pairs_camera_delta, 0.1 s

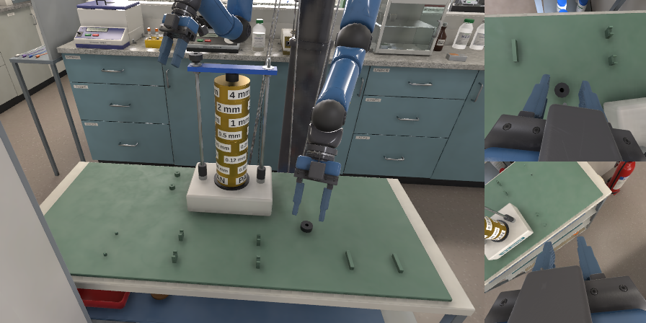R -207 -286 876, -30 95 4, -87 -29 40, 38. L 151 116 701, -20 98 0, -95 -19 25, 48. Base. Camera 547, 2 -83 -56

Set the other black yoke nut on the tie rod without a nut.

R: position x=+0 y=+0 z=+0 | L: position x=+1 y=+3 z=+2 | base forward=+0 left=+0 turn_left=+0.0
